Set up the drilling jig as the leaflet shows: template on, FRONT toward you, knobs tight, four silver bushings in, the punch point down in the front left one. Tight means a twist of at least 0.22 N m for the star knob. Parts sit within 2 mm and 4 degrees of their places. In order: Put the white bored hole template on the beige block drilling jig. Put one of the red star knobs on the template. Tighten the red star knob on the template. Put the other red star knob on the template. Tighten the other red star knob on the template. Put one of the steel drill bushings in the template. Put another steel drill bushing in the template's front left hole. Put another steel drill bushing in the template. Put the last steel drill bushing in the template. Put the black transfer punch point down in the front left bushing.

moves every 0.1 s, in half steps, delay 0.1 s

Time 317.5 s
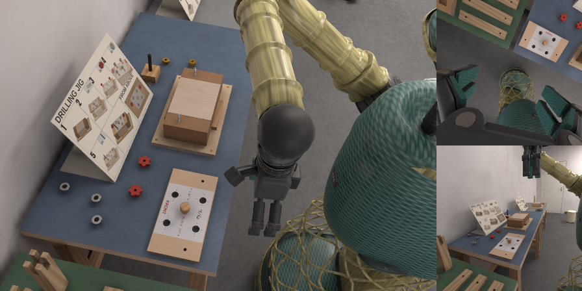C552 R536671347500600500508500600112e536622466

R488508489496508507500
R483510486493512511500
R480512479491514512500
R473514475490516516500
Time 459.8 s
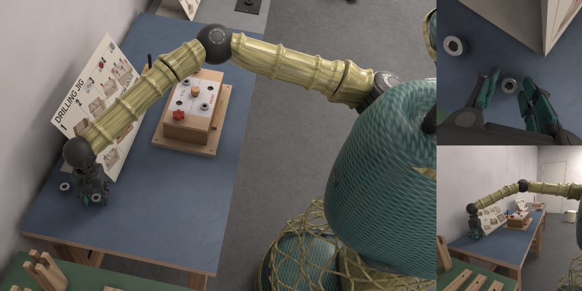C552 R426772406500600500600500504047e513679481

R502500498500500500470
R502498498
R500484500
R502464502
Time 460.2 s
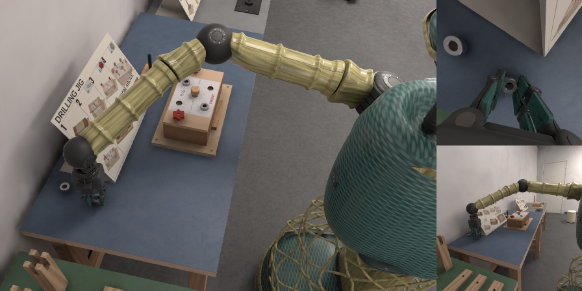C552 R427771406500600500600500504026e513679481

R508434510e511462517
R518408520500502500500e519446533
R536402543500506500500e530438560
R553410565500508498500e541436583
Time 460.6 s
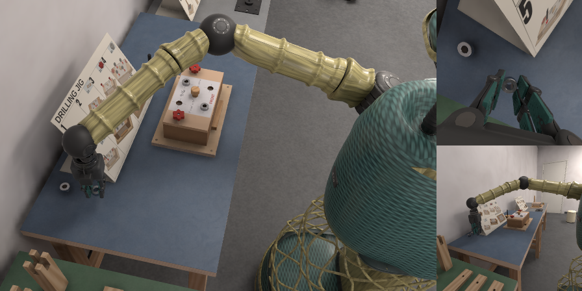C552 R428759408500600500600500503026e516671484

R568432583500510498500e550440597
R574450592500510498500e556452605
R579466598500510498500e560464608
R580476600501512496500e565470605
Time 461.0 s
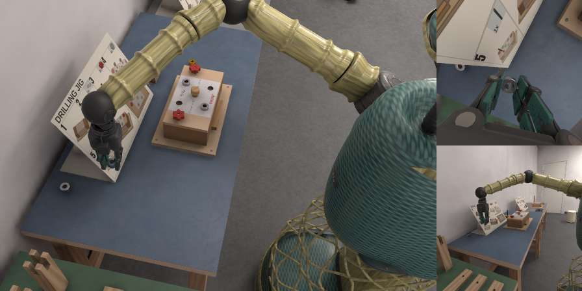C552 R442743424499600500600501496026e527658505

R580480600501512496500e569474602
R581480598500512498500e574480599
R582480598500512498500e581486598
R582480600500512498500e583490595
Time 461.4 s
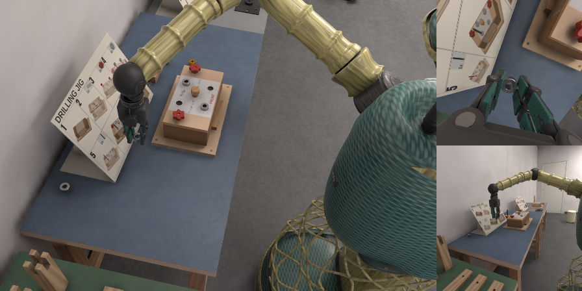C552 R459738445499600500599501488026e542652527

R580480600500512498500e588494591
R580480600500512498500e593500588
R582480600501512496500e598508585
R582480600501512496500e601514582
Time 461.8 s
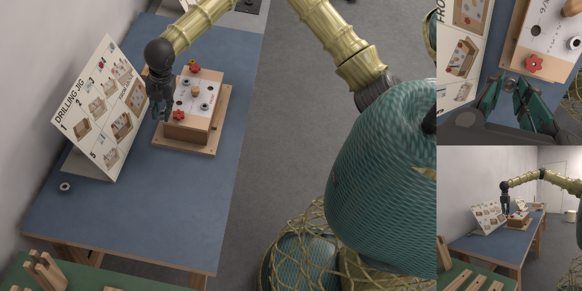C552 R477734467499600500598501479026e562651548

R581480598500512498500e603522578
R581482598500512498500e610528576
R582486600500512498500e611540570
R581494598502512498500e610552566
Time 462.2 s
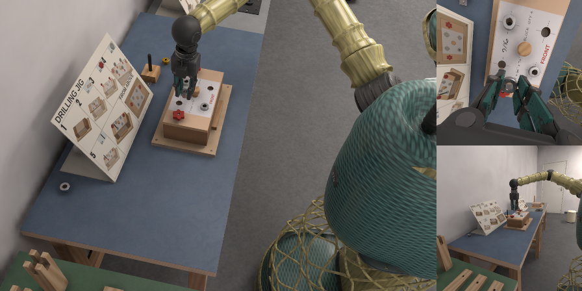C552 R495730488499600499596501471026e585655565

R576514593503510497500
R566532580501510496500
R547550556
R526556530502504498500
